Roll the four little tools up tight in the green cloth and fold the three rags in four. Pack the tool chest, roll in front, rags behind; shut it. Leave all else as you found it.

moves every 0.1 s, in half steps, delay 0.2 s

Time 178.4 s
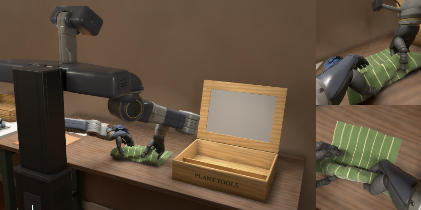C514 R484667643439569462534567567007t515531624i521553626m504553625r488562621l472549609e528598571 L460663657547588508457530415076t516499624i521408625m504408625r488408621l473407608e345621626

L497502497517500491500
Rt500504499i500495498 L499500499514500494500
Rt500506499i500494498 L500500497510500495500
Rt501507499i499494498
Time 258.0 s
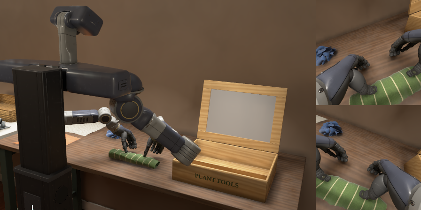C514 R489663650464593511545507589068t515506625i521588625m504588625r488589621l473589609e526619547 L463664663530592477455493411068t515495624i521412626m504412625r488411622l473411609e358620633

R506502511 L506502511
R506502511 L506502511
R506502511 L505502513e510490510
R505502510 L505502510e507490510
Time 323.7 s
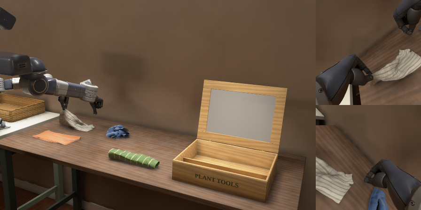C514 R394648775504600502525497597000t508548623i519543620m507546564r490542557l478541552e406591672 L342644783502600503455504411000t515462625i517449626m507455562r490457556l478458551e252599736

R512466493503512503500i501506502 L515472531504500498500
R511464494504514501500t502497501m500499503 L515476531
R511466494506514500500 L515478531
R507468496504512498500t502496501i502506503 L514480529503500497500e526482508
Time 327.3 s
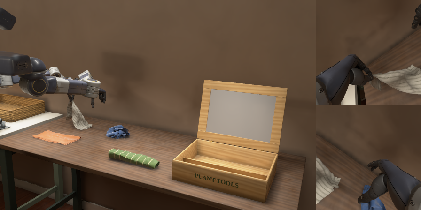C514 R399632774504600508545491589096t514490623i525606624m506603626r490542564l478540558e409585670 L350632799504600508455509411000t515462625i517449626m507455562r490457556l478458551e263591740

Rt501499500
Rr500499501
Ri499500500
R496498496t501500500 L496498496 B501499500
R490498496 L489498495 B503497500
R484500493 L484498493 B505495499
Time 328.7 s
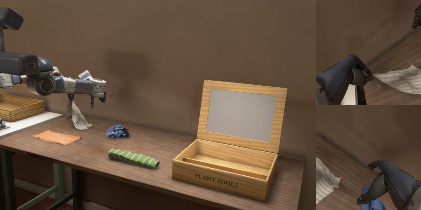C514 R399632774504600508545491589096t515488623i524606624m507606626r490540566l479539559e417585673 L350632799504600508455509411000t515462625i517449626m507455562r490457556l478458551e262593742

R483498492 L483496492 B506494499
R486498495 L484496493 B504496499
R491498497
hold
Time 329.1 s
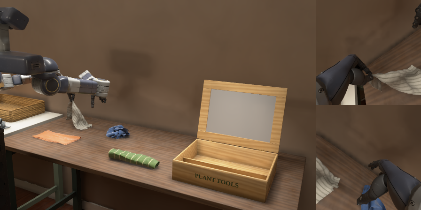C514 R400632774504600508545491589096t515488623i524606624m507606626r490540566l479539559e421585675 L350633799504600508455509411000t515462625i517449626m507455562r490457556l478458551e263594742

L497498497
hold
hold
hold
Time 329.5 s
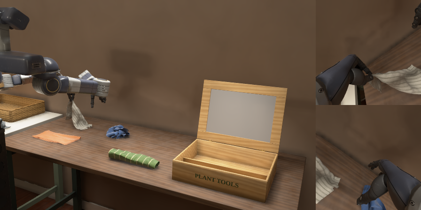C514 R399632774504600508545491589096t515488623i524606624m507606626r490540566l479539559e422585675 L350632799504600508455509411000t515462625i517449626m507455562r490457556l478458551e263594742

hold
R496502499t500506501i500495501m500498499
R493508502499498501500t500517502i500486502m500490500
R490516505496496502500t499517502i500485501m500489500
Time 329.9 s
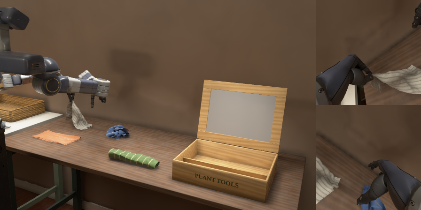C514 R399632774504600508545491589096t515488623i524606624m507606626r490540566l479539559e422585675 L350632799504600508455509411000t515462625i517449626m507455562r490457556l478458551e263594742

R489520506496496502500t499514501i500489500m500488500
R486522506496498502500t500511500i500491500m500488500
R485522508494496503500t500511500i500490500m500488500
R485522508494496503500t500512500i500489500m500488500
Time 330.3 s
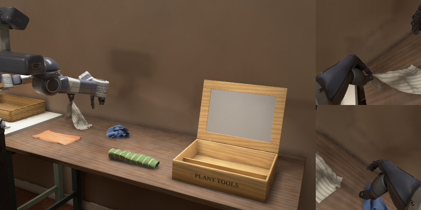C514 R398635775503600506544493590076t515503625i524591626m507596626r490540566l479539559e420586677 L350632799504600508455509411000t515462625i517449626m507455562r490457556l478458551e263594742

R485524508494496503500t500510500i500489500m500488500
R486524509496496502500t500509500i500488500m500488500
R485524508496496502500t500504500i500494500m500489500
R485524508494496503500t500503500i500494500m500494500
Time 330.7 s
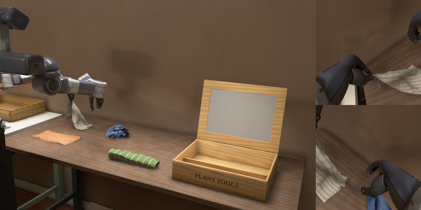C514 R394641777501600501541499591045t515518625i524577626m507579625r490540566l479539559e416588680 L350632799504600508455509411000t515462625i517449626m507455562r490457556l478458551e263594742

R485524508494496503500t500502499i500497499m500498499
R485524508496496502500t501511497i499492498m500496498r500500498l500500499
R485524508496496502500t500503499i500498499m500498499r500500499l500500501
R485522508494496503500t501507499i500497500m500496500r500500498l500500499
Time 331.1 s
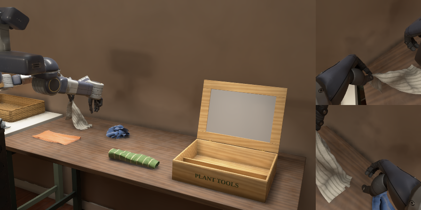C514 R391646779499600497538503592032t515523625i524569626m507569625r490540566l479539559e411590683 L350632799504600508455509411000t515462625i517449626m507455562r490457556l478458551e263594742

R486522509494496503500t501509498i500496499m499495499r500500497l500500497
R486524509496496502500t500499501i500501501m500501501r500500501l501500500
R486524506496496502500t499493502i500504501m500503501l500500502
R487524505496496502500r500500502l500500502
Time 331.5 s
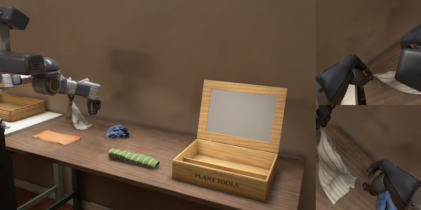C514 R388652782497600492535508593017t516532623i523564624m506565624r490540564l479539558e405592686 L350632799504600508455509411000t515462625i517449626m507455562r490457556l478458551e263594742

R489526503496498502500r500500501
R489528503t500499500
R492528503
R493526502
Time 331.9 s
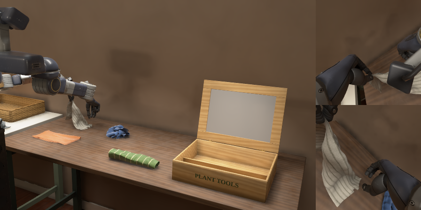C514 R385657784497599489532511594026t515526625i523567625m506567625r490540566l479539560e399593689 L350632799504600508455509411000t515462625i517449626m507455562r490457556l478458551e263594742

R494526500
R494526497
R496522499
R497514497
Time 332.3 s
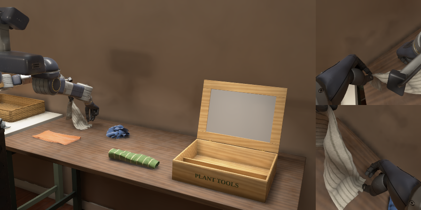C514 R383664785496599488533512594027t515526624i523568625m506567625r490540566l479539560e394595690 L349632799504600508455509411000t515462625i517449626m507455562r490457556l478458551e263594742

R497510497
hold
hold
hold
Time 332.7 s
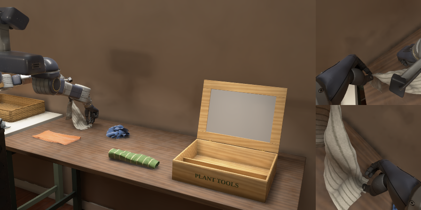C514 R382669786496599489533512594027t515526624i523568625m506567625r490540566l479539560e391597690 L349632799504600508455509411000t515462625i517449626m507455562r490457556l478458551e263594742

hold
hold
R503496494
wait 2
R500498494
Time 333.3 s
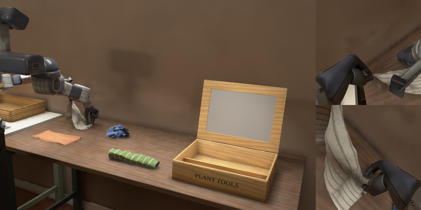C514 R382669786496599489533512594027t515526624i523568625m506567625r490540566l479539560e391597690 L349632799504600508455509411000t515462625i517449626m507455562r490457556l478458551e263594742

hold
hold
R500500494
R500504494e494496503
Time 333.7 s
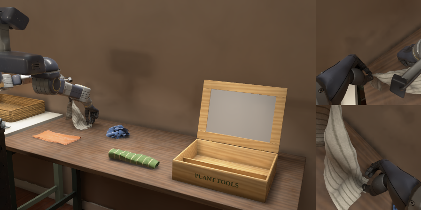C514 R382669785496599489533512594027t515526624i523568625m506567625r490540566l479539560e392597690 L349632799504600508455509411000t515462625i517449626m507455562r490457556l478458551e263594742

R500508494
R498508493
R498510493
R500508494500498500500
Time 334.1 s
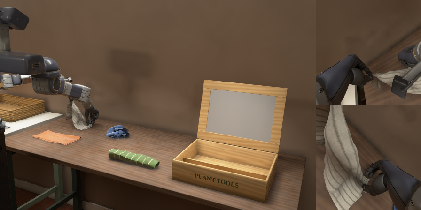C514 R382670785496599489533512594027t515526624i523568625m506567625r490540566l479539560e392597690 L350632799504600508455509411000t515462625i517449626m507455562r490457556l478458551e263594742

R498506493
R500504494
R500502494
L500498497
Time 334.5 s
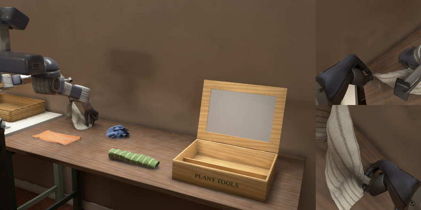C514 R382672785496599488532512594027t515526624i523568625m506567625r490540566l479539560e391598690 L349632799504600508455509411000t515462625i517449626m507455562r490457556l478458551e263594742

Ri501501500
hold
Rt500505500i501496500m500496500
R500502494501500501500i500496500m500495500
R498502493503500500500t500505500i500496500m500495500
R500502492504500498500t500505500i500495500m500495500
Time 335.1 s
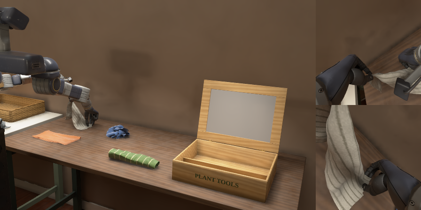C514 R382672785496599489532512594025t515527624i524567625m506567625r490540566l479539560e391598690 L349632799504600508455509411000t515462625i517449626m507455562r490457556l478458551e263594742

R501500493504500498500t500505500m500495500
R503500494504500498500t500505500i500496500m500495500
R501502496504500498500t500506500i500495500m500495500
R500502494504500498500t500507499i500495500m500495500
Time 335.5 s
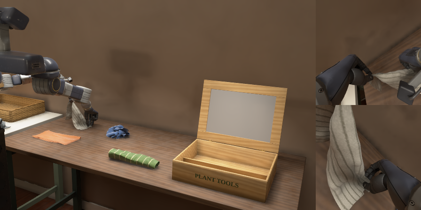C514 R382672784497600492532508594013t515533625i524561625m506559625r490540566l479539560e394599689 L349632799504600508455509411000t515462625i517449626m507455562r490457556l478458551e262594742

R500502494504502498500t500508499i500495500m500494500
R501504496504500498500t500502499i499494500m500493499
R501504496504500498500i499494500m500492499
Rt501501499i500494499m500492498
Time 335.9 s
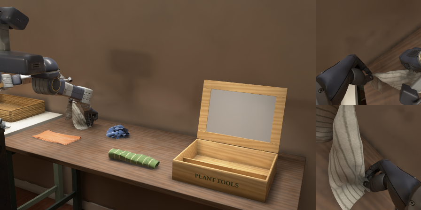C514 R381672784498600495532505595005t514536625i524555626m507556627r490540566l479539560e395599688 L349632799504600508455509411000t515462625i517449626m507455562r490457556l478458551e263594742

Rt501503499i500495499m499494498
Rt502510498i499497499m499495497r500500499
Rt502515496i498495498m499493496r500500497l501500497
Rt502519494i498493497m499491495
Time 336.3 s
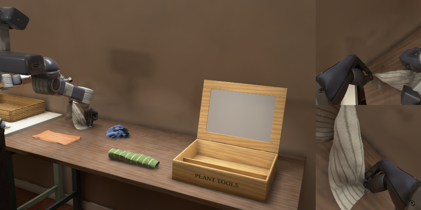C514 R382672784499600497532504595003t514534625i524550626m507552627r490540566l479539560e396599687 L349632799504600508455509411000t515462625i517449626m507455562r490457556l478458551e263594742

Ri498494497r500500497
Rt503519494r500500497l501500497
Rr500500497
Rr500500497
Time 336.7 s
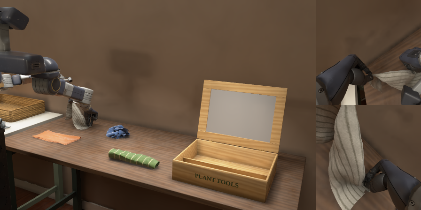C514 R381672784499600497532504595000t513535625i523548625m507551626r490540563l479539557e396599687 L349632799504600508455509411000t515462625i517449626m507455562r490457556l478458551e263594742

Rr500500497l500500498
R504500493l500500498
R507494493501500499500r500501498l500501498
R511488491501502499500
